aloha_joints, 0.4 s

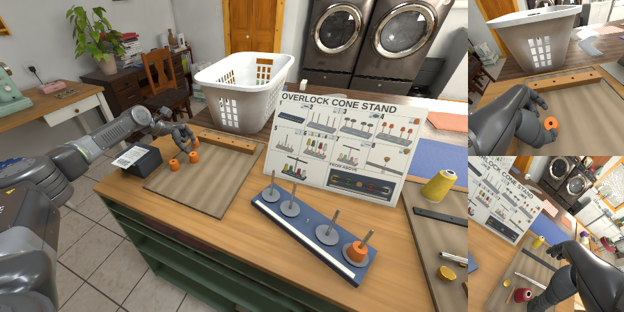R joints 109 66 -69 110 -99 92 -138, 469 -313 1115, 0 0 -100, 100 0 0, 96, tips 15 -12 123, 21 106 124, 4 106 125, -13 107 122, -28 104 102. L joints 72 64 -66 60 106 -49 3, 608 475 879, 8 -46 -88, -99 -17 0, 25, tips 15 -19 124, 15 -75 126, 6 -43 74, -10 -40 66, -21 -40 59. Torso joints 240. Base. Head 25 35. Camera 117 38 1339, 69 35 -63, 43 -90 -4
[1.261, 1.113, -1.155, 1.044, 1.846, -0.857, 0.054, 0.26, 0.015, -0.019, 0.124, 0.015, -0.075, 0.126, 0.006, -0.043, 0.074, -0.010, -0.040, 0.066, -0.021, -0.040, 0.059, 1.903, 1.159, -1.212, 1.919, -1.725, 1.609, -2.412, 1.00, 0.015, -0.012, 0.123, 0.021, 0.106, 0.124, 0.004, 0.106, 0.125, -0.013, 0.107, 0.122, -0.028, 0.104, 0.102, 0.240, 0.000, 0.000, 0.000, 0.442, 0.604]

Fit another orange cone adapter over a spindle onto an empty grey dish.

[1.229, 1.094, -1.203, 1.013, 1.907, -0.790, -0.002, 0.26, 0.015, -0.018, 0.124, 0.015, -0.075, 0.126, 0.006, -0.044, 0.073, -0.010, -0.040, 0.065, -0.021, -0.040, 0.059, 1.905, 1.158, -1.211, 1.919, -1.724, 1.611, -2.412, 1.00, 0.015, -0.012, 0.123, 0.021, 0.106, 0.124, 0.004, 0.106, 0.125, -0.013, 0.107, 0.122, -0.028, 0.104, 0.102, 0.239, 0.000, 0.000, 0.000, 0.441, 0.604]
